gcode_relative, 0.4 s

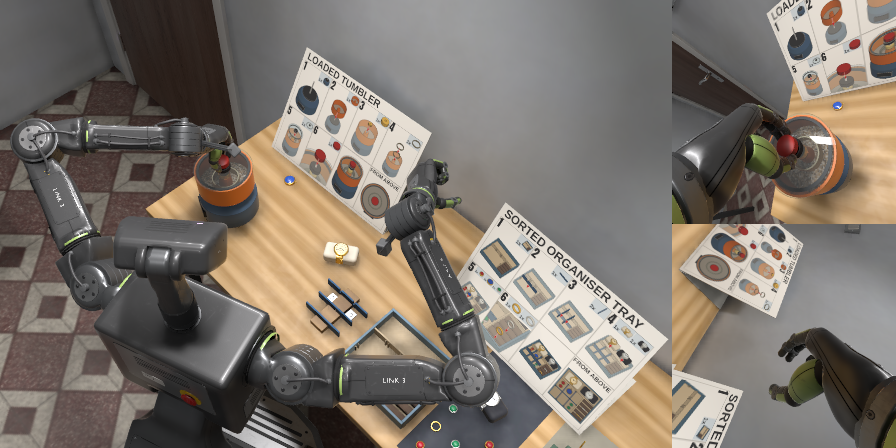R 499 -329 358, 64 -54 -54, 64 77 0, 46, tips 15 16 124, 24 77 125, 6 77 126, -10 40 66, -21 39 60. L 478 223 187, 3 1 -100, -98 -19 -3, 30, tips 15 -26 124, 23 -70 125, 6 -70 125, -9 -40 62, -20 -39 55. Base. Camera -410 -534 1522, 51 26 -82, 44 -90 -1

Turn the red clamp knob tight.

T1 G91 G1 X0.1 Y0.6 Z0.1 A0.0 B0.0 C0.0 S45.4
T2 G91 G1 X-1.7 Y2.6 Z0.3 A0.1 B0.1 C-37.9 S14.8
T2 M100 (ring) -0.5 0.2 -3.1
T2 M100 (little) -0.5 0.0 -1.9
